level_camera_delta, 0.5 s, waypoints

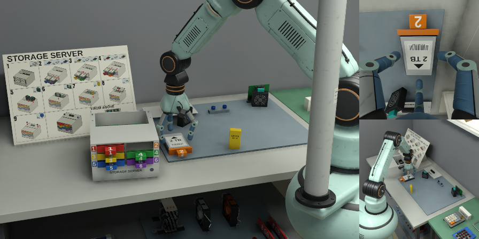R 0 720 1415, 1 100 0, -97 1 26, 87, tips 0 -52 146, 44 25 147, -44 26 146. Base. Camera 763, 1 43 90, 100 -2 0

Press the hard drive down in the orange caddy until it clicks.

R498499495500477500484t500509500i493496500m504497500 B500500500
